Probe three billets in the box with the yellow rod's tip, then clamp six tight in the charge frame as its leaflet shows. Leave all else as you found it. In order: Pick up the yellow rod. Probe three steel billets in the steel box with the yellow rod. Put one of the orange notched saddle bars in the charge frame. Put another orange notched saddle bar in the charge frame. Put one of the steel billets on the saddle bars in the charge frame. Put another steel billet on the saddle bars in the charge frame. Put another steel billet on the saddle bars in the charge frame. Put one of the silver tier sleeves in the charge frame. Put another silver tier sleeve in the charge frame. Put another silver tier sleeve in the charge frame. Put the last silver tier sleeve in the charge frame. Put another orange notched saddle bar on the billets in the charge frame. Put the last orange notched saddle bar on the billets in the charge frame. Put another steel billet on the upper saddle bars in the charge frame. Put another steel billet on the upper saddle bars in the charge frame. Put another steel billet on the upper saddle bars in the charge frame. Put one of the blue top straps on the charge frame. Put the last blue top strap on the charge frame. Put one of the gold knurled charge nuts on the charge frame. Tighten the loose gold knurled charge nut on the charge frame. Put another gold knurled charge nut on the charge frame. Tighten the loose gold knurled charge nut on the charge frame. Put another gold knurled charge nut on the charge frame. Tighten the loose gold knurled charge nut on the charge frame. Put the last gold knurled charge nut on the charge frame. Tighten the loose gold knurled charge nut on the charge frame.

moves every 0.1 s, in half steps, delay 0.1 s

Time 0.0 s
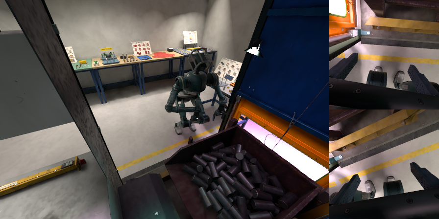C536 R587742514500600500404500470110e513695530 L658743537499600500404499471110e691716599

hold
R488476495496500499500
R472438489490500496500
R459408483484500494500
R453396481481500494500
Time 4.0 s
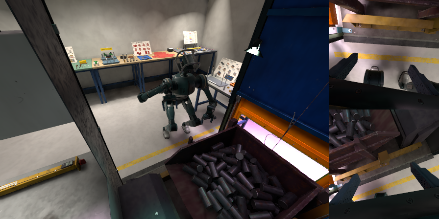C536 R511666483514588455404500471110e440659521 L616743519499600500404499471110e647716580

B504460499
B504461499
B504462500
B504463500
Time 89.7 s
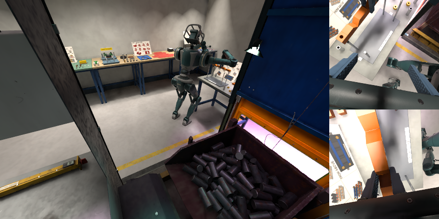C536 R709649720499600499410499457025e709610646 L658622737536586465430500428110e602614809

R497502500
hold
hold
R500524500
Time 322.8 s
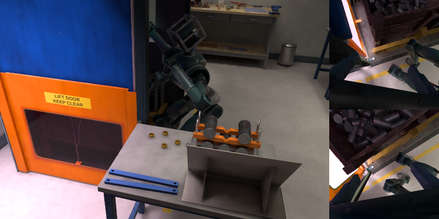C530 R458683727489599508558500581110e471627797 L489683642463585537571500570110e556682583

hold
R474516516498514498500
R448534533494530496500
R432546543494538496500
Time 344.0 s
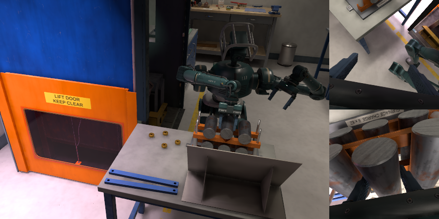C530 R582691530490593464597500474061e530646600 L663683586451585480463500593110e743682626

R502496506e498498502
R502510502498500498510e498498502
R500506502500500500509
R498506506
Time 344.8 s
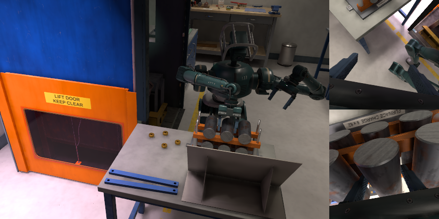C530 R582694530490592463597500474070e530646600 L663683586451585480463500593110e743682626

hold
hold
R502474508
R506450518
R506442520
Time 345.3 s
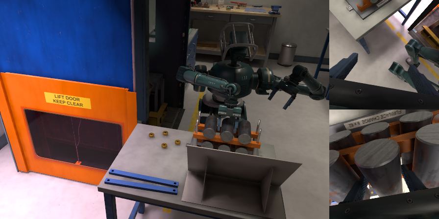C530 R582692531490592463597500474070e530645600 L663683586451585480463500593110e743682626

R504454516
R502474508
R502490504
hold
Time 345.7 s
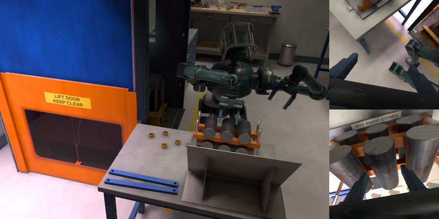C530 R583683534490592463597500474070e530642602 L663683586451585480463500593110e743682625

hold
R500496500 L500496500
R500488500e500484502 L500490500e500488500
R500478500e500472502 L500478500e502476502
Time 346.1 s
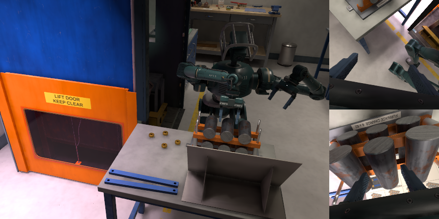C530 R583682534490592463597500474070e531640602 L663682586451585480463500593110e743681625

R500466500e500462502 L500466500e502464502
R500458500e500460500 L500456500e498460498
R500446500e500454500 L500448500e496454494
R500446500e500452502 L500446500e498452494
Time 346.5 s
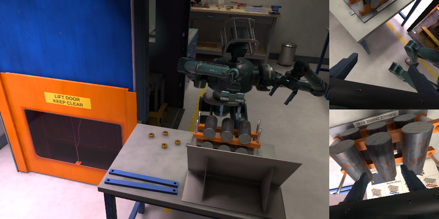C530 R583673535490592463597500474070e531632602 L663673586451585480463500593110e743672625

R500450500e500454502 L500450500e498454496
R500454500e500456502 L500454500e500456498
R500460500e500458500 L500460500e500460500
R500460500e500458500 L500460500e500460502
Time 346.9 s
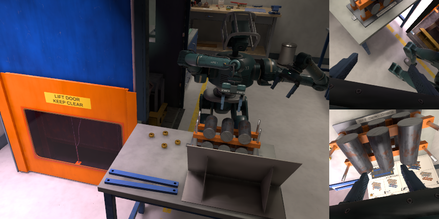C530 R583663535490592463597500474070e531622603 L663663586451585480463500593110e743663624

R500458500e500458500 L500458500e500458500
R500458500e498458500 L500458500e500458502
R500456500e500456500 L500456500e500456500
R500456500e500456500 L500456500e500454500
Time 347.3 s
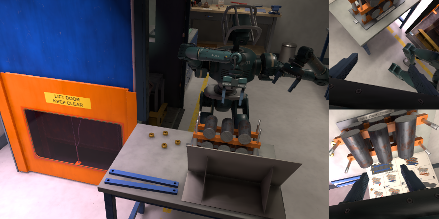C530 R583653535490592463597500474070e531613603 L663654586451585480463500593110e743654624

R500458500e500458500 L500458500e500458502
R500458500e500458500 L500458500e500458500
R500458500e500458500 L500458500e500458500
R500458500e500458500 L500458500e500458500
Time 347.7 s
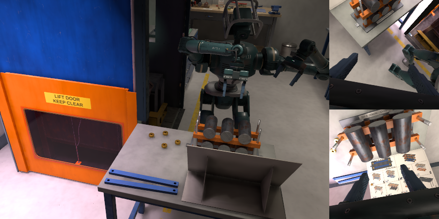C530 R583644535490592463597500474070e531604603 L663645586451585480463500593110e743645624

R500460500e500458500 L500460500e500458502
R500462500e498458500 L500462500e502458504
R500468500e496460498 L500470500e504458510
R500480500e498474500 L500480500e504472508
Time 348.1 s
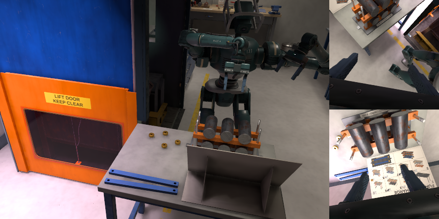C530 R583636535490592463597500474070e531595602 L663637586451585480463500593110e743636625

hold
L500498500
hold
hold
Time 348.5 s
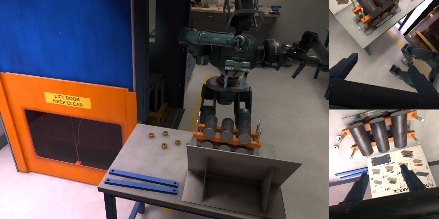C530 R583636534490592463597500474070e531594602 L663636586451585480463500593110e743635626

hold
B501499501
B506495509
B515489522
B526482537
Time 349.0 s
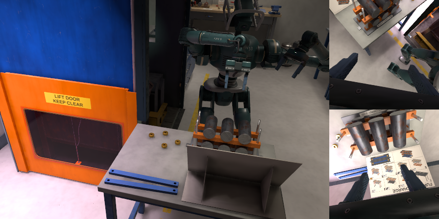C530 R585635532491592463597500477070e530594598 L663636585452585478460501592110e742635627

B535476550
B542471559
B545469563
B545470563
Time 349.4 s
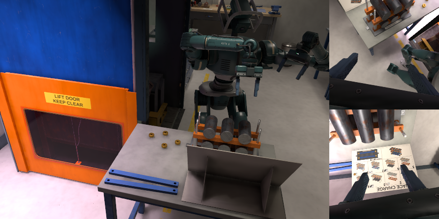C530 R596635512497592462600500493070e532594568 L665636578456585471445501584110e736635632

B542472559
B536476552
B528481541
B519487527
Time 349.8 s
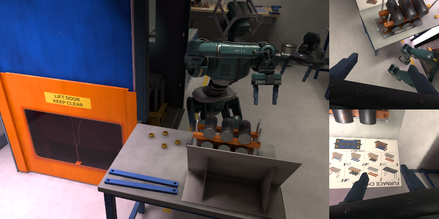C530 R610636495503593462600500509070e538594541 L668636571461585465433500574110e730635636

B508494513
hold
hold
hold
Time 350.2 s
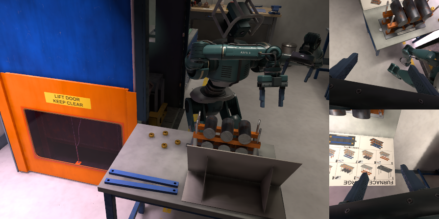C530 R613635494504592462599500511070e540594538 L669636571462585463432500573110e729635636

hold
hold
hold
R458498494502518496465
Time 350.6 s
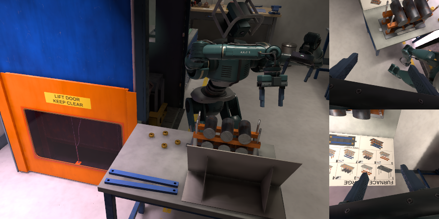C530 R613635493504592462599500511070e539594538 L669636571462585464432500573110e729635636

R416496487506536494500
R386494483508548492500e424500511
R378496483508554490500e420502517
R376496485508554490500e422506519
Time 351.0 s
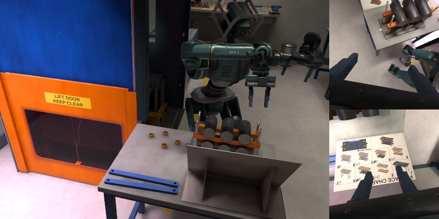C530 R595635490499594465599495484046e529594539 L669636570462585464432500573110e729634636

R374496483510554492500e426512519
R372498483510556492500e430514521
R372504483510556490500e434516523
R378518485508554490500
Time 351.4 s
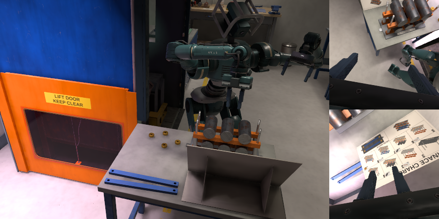C530 R568634487494596473584491446035e513596543 L669636570462585464432500573110e729634636

R380534485508552492500
R386552485508550494500
R394566485508548494500e452538518
R406578487506542492500e456538518
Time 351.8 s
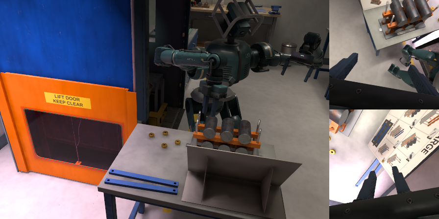C530 R540645483492598483553490416035e497605548 L669636570462585464432500573110e729635636

R412586489506540494500e460540518
R414590491506538494500e466540516
R414590489506538494500
R416590489506538494500
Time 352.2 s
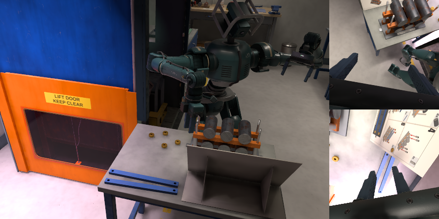C530 R522663480493599490526492404035e490614551 L669636570462585464432500573110e729635636

R416592491506538494500
R414592491504538494500
R414592489504536494500
R418590489504536494500e502526492
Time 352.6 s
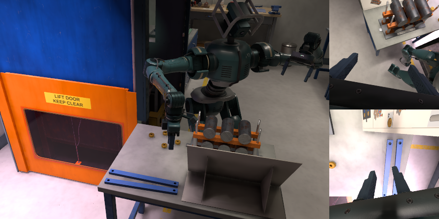C530 R504683478496600496498496400035e487622552 L669636570462585464432500573110e729635636

R422586489504536494500
R432570491504530496500
R450552493504522496500
R474528496502512498500
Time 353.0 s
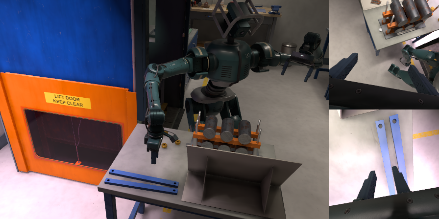C530 R490699475500600500476500403035e489628549 L669636570462585464432500573110e729635636

R492510500
R500500500
hold
R502500498
R512500494
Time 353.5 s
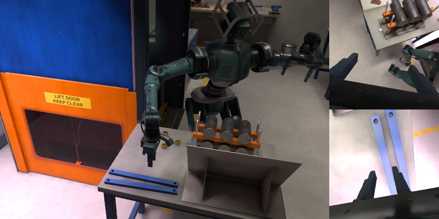C530 R489700475500600500475500403035e490628548 L669636570462585464432500573110e729635636

R522500488
R518500490
R508500496
hold
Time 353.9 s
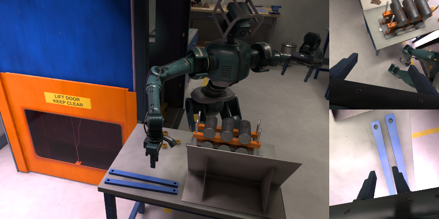C530 R492700473500600500475500403035e491628547 L669636570462585464432500573110e729635636

hold
R480526506
R460554512
R448576517
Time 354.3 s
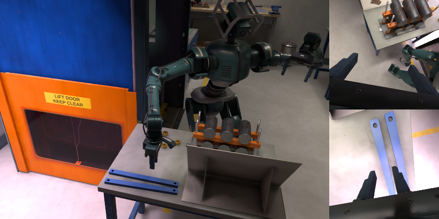C530 R488705475500600500475500403035e491631547 L669636570462585464432500573110e729635636

R450578515
R466576510
R484572504
R498556500e522528486
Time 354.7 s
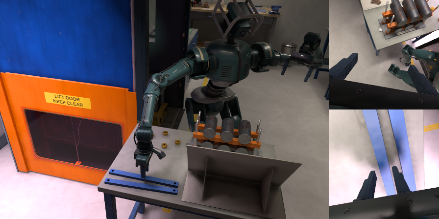C530 R481722477500600500475500403035e493640546 L669636570462585464432500573110e729635636

R498538502500500502465
R500518500
hold
hold
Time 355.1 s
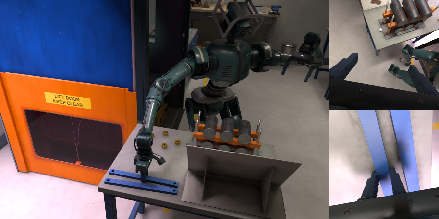C530 R481726476500600500474500403025e496642544 L669636571462585463432500573110e729635636

hold
hold
R502486502 L482504490500508500500
R502462502 L464510482500516500500
R500422498 L454512478500520498500
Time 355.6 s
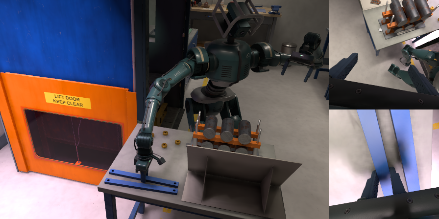C530 R481725477500600501475500403025e494640545 L666637569460585465434500575110e729636631

R502386498 L454512480500520498500
R502368498498500498500 L452512478500520500500
R502368498e478446520 L452512478500520500500
R502366498e486448518 L452512476500522500500
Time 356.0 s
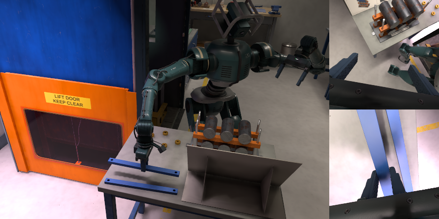C530 R481703477500600500475500403025e488629550 L656639564456585472446501584110e725638617

R504366498e494452510 L452514478500522500500
R504366500e500454506 L452514478500522500500
R512368502e504456504 L452512478500520500500
R534378512e498460512 L452512478500520500500
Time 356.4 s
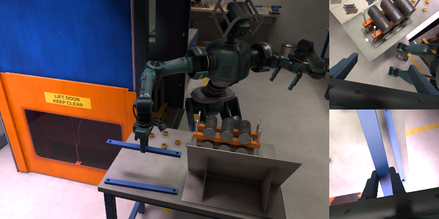C530 R481676477500600500475500403025e487620552 L645642559453586480461500592110e720640604

R560394523e490468522 L452512478500522498500
R588428535e482480528 L454512478500522498500
R608464545e480492526 L454514478500520500500
R618492549e484500520 L454514478500520500500
